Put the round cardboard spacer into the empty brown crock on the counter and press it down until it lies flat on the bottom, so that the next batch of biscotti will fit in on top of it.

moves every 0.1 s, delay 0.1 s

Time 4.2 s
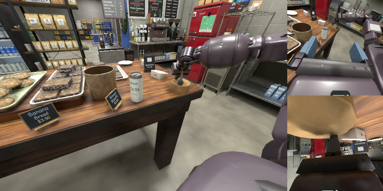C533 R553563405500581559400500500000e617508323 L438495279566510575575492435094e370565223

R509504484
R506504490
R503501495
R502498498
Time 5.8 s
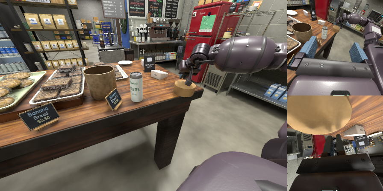C533 R558557393492578562401487503018e629517312 L438495279566510575575492435094e370565222

R507489479505505519540
R507490479505504518536
R508495479505504518500
R508500480505505519500
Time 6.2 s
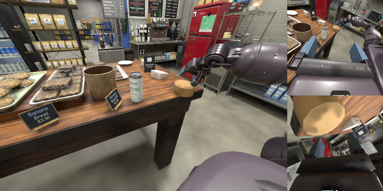C533 R561552385477569568408461508075e638529299 L438495279566510575575492435094e370565222

R508505480504505519500
R508507480505504519500
R508508479505504518500
R508508479505505518500
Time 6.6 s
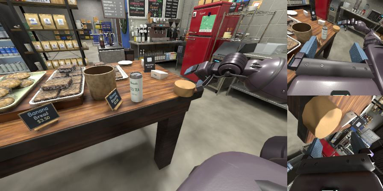C533 R564553376464556575423437510083e643545284 L438495279566510575575492435094e370565222

R508508479505505519500
R509508479505505519500
R509509480504505518500
R507510484505504518500
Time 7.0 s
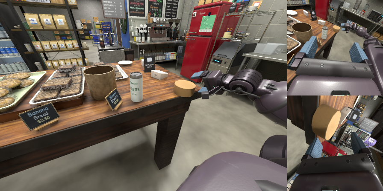C533 R568557367457540581443418510083e642563267 L438495279566510575575492435094e370565222

R504514491505504519500
R502518498505505519500
R499520502505505518500
R498521504505505518500
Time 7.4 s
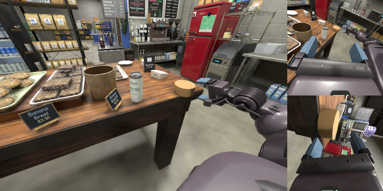C533 R570562363455522586468406507083e634581254 L438495279566510575575492435094e370565222

R499521504504505518500
R499519504504504517500
R499514503503503512500
R500509502502502507500
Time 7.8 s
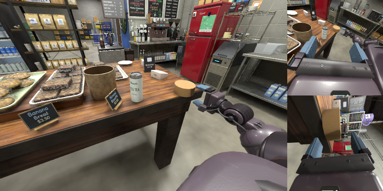C533 R569570364457504590493400502083e620599248 L438495279566510575575492435094e370565222

R500504501501501503500
hold
hold
hold
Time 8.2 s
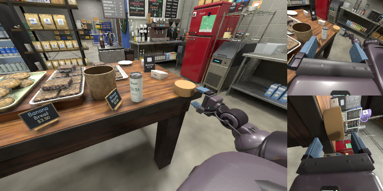C533 R569573365459500591500400500083e616602247 L438495279566510575575492435094e370565222

R499499503
R496499507
R494499511
R492499514
R492498515
